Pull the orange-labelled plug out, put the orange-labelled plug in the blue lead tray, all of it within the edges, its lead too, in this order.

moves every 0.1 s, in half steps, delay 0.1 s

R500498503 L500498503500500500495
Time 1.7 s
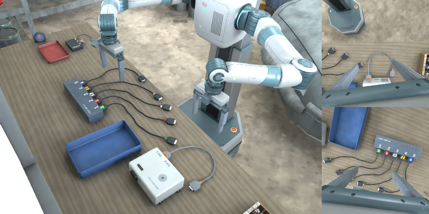C545 R448730537500600500433500574128e450678621 L554735463500600500567500426128e638678476

L494500500
L483504498500502500485
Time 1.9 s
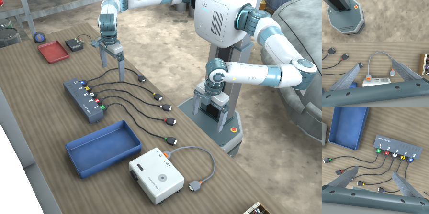C545 R448730537500600500433500574128e450678621 L554735463500600500567500426123e637678476

L463514491500504500500
L437526484500506500482
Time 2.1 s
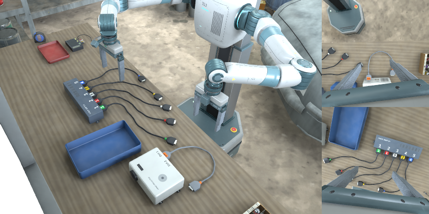C545 R448730537500600500433500574128e450678621 L553735463500600500567500426108e637678476

L413538477500508500500
L395548472499510502484
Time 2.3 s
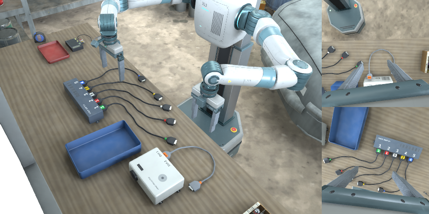C545 R448730537500600500433500574128e450678621 L546738461500600501565501424090e630680475

L384556468497510500500
R502498504 L380562467497510500488e368526512
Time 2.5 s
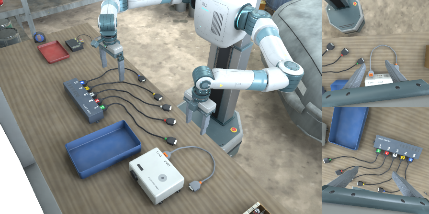C545 R448730537500600500433500574128e450678621 L538742458500600501563501422074e621681475

L384568468497510500500e369528516
L392570472499508502494e374528520
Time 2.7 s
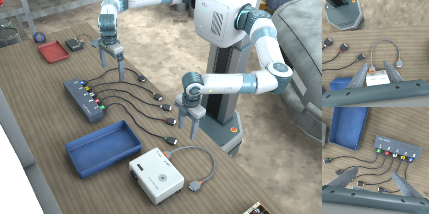C545 R448730537500600500433500574128e450678621 L529748455501600501561500421062e611683476

L405572475499508502500
L416576477
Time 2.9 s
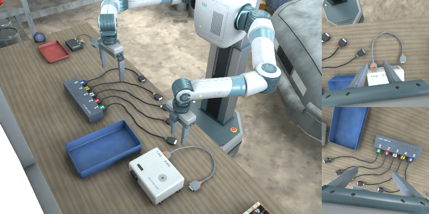C545 R448730537500600500433500574128e450678621 L521753453501600501560501420056e602685478

L435570483496504502500
L457558489
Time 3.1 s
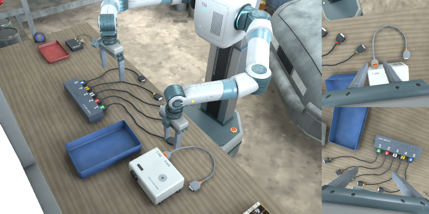C545 R448730537500600500433500574128e450678621 L515759451501600501558501419056e595688479

L476538495
hold
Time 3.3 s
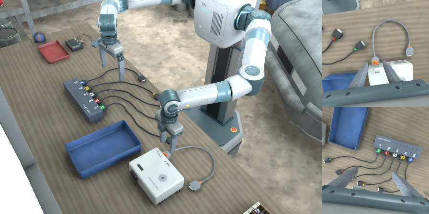C545 R448730537500600500433500574128e450678621 L512763451500600500558500419056e592690480

hold
L499500502
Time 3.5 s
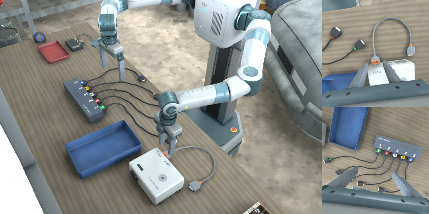C545 R448730537500600500433500574128e450678621 L512764450500600500558500419056e592691481

hold
hold
hold
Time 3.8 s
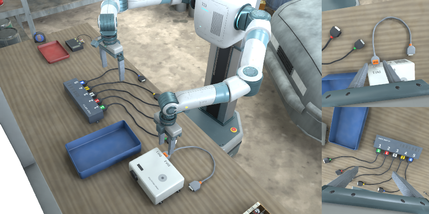C545 R448730537500600500433500574128e450678621 L512764450500600500558500419056e592691481

hold
L502496504
L502494504
R500498503
hold
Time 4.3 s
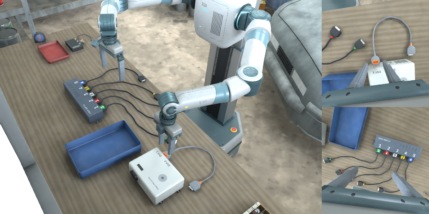C545 R448730537500600500433500574128e450678621 L512764451500600500558500419056e592691480

L502496504
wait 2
L500498503
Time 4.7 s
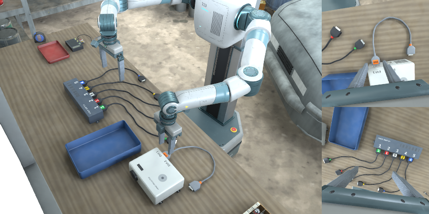C545 R448730537500600500433500574128e450678621 L512764451500600500558500419056e592691480

L500506503
L499518502
L499540502
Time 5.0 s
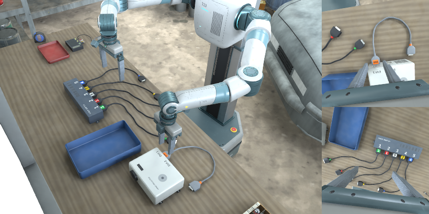C545 R448730537500600500433500574128e450678621 L512765451500600500558500419056e592691481

L499558502
L500568503
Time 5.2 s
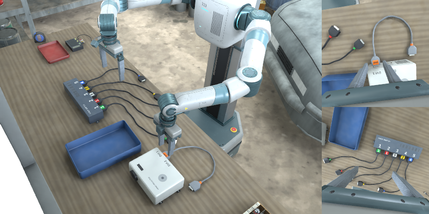C545 R448730537500600500433500574128e450678621 L511769450500600500558500419056e591694481

L502566501
L502554501
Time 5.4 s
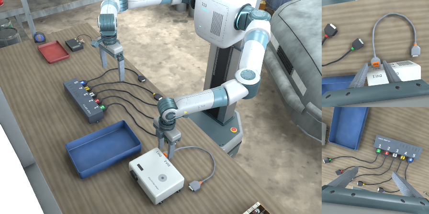C545 R448730537500600500433500574128e450678621 L511773451500600500558500419056e591695481

L502540501
L502524504
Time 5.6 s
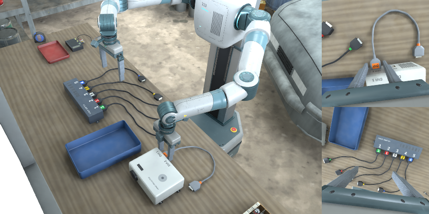C545 R448730537500600500433500574128e450678621 L511778450500600500558500419056e591699482

L502512504
hold
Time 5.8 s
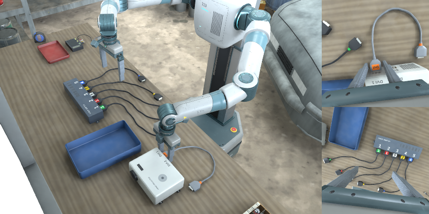C545 R448730537500600500433500574128e450678621 L511780450500600500558500419056e590700482

L502498501500500500460
L502498501500502500460
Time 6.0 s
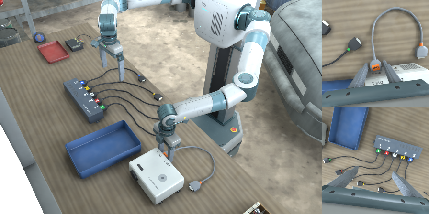C545 R448730537500600500433500574128e450678621 L512780450500600500558500419039e591700482

L500498503500502500461
hold
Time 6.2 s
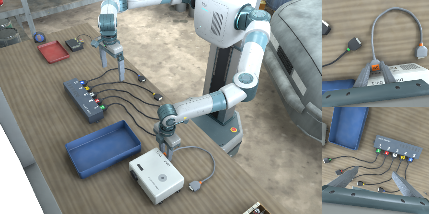C545 R448730537500600500433500574128e450678621 L512780450500600500558500418039e590700482

L500498503500500500500
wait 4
L505498507
L511498512e504496498
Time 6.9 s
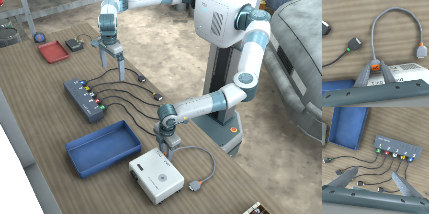C545 R448730537500600500433500574128e450678621 L512780450500600500558500418039e590700482

L518498516
L526498522
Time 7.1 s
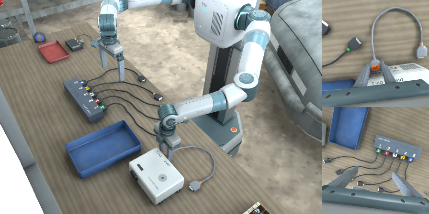C545 R448730537500600500433500574128e450677621 L512780450499600499558500418039e592699481

L534496527
L537496530
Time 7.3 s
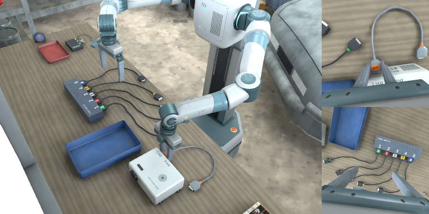C545 R448730537500600500433500574128e449677621 L513780451499600499558500419039e595699480

L527496524
R500498503 L512498511
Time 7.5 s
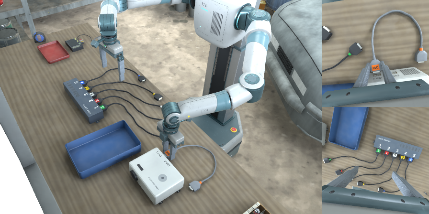C545 R449729537500600500433500574128e449677621 L517780454500600500558500418039e597699480

hold
L502500501
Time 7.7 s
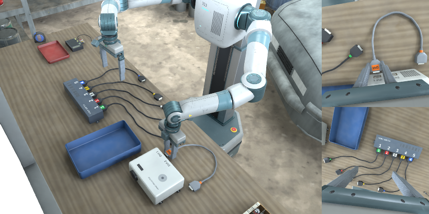C545 R449729537500600500433500574128e450677621 L517780454500600500558500418039e598699480

R500498503
hold
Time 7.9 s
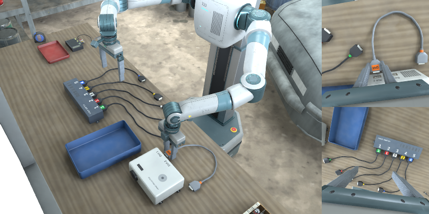C545 R448730537500600500433500574128e450678621 L517780454500600500558500418039e598699480

hold
L500496503
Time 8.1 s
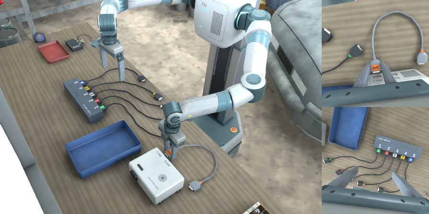C545 R448730537500600500433500574128e450677621 L517780454500600500558500418039e598699480

L500492503
L500486503
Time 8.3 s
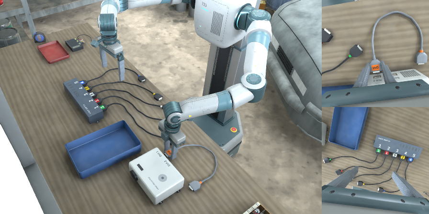C545 R448730537500600500433500574128e450677621 L517780454500600500558500418039e598699480

L500470503
L500450503
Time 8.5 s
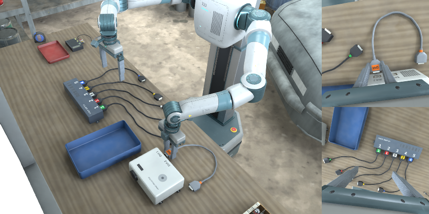C545 R448730537500600500433500574128e450677621 L517779454500600500558500418039e598698480

L502426504500502500500
L505404507500504500500
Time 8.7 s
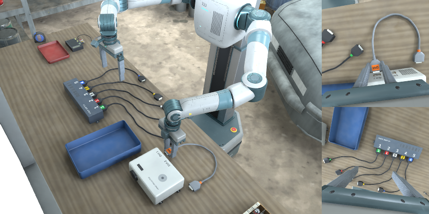C545 R448730537500600500433500574128e450677621 L517774454500600500558500418039e598696479

L509384514497510500500e512440492
L518368521496520499500
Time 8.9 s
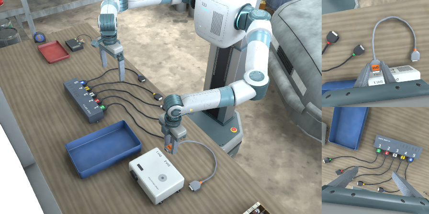C545 R448730537500600500433500574128e450677621 L517766455499600500556500417039e600692478

R500498503 L528364532493530499500
L535370542493540499500
